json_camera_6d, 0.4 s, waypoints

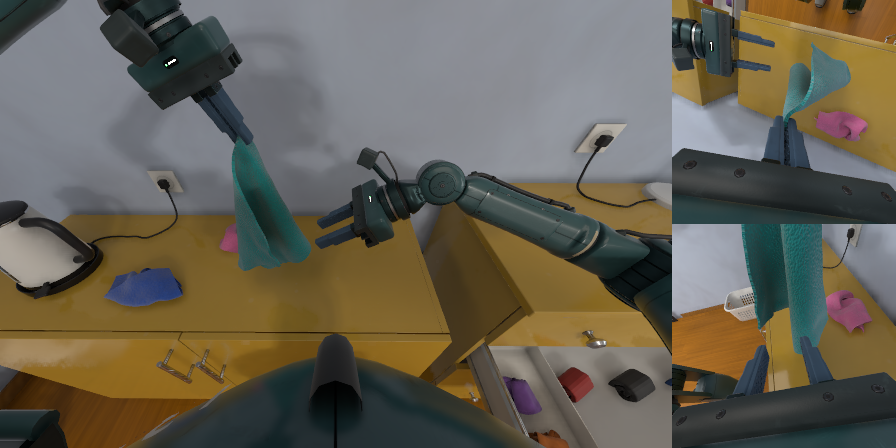R -22 15 416, -85 38 37, 1 -69 72, 40. L -142 -132 336, 36 58 73, -93 25 26, 3. Base. Head 0 43. Camera 798, 0 -73 -68
{"right": {"position": [-0.022, 0.015, 0.416], "rotation": [-0.528, -0.619, -0.582, 0.009, -0.689, 0.724], "gripper": 0.040}, "left": {"position": [-0.142, -0.132, 0.336], "rotation": [0.031, 0.771, -0.636, -0.933, 0.251, 0.259], "gripper": 0.003}, "base": [0.000, 0.000, 0.000], "head": [-0.001, 0.752]}

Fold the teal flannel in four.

{"right": {"position": [-0.022, 0.015, 0.415], "rotation": [-0.515, -0.625, -0.586, 0.010, -0.688, 0.725], "gripper": 0.040}, "left": {"position": [-0.141, -0.132, 0.336], "rotation": [0.029, 0.772, -0.635, -0.933, 0.249, 0.260], "gripper": 0.000}, "base": [0.000, 0.000, 0.000], "head": [0.000, 0.752]}
